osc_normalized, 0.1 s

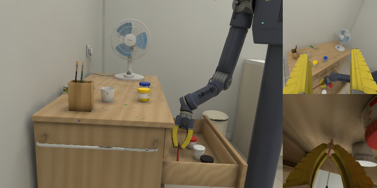R 503 -97 553, 43 38 -82, -81 56 -17, 11. L 463 5 1248, 40 -88 -25, -84 -46 29, 110. Camera 1117 727 1060, -42 -87 -24, -90 42 5

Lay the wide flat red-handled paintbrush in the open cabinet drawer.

[0.006, -0.005, -0.038, 0.000, 0.000, 0.000, 0.84, 0.000, 0.000, 0.000, 0.000, 0.000, 0.000, -1.00]
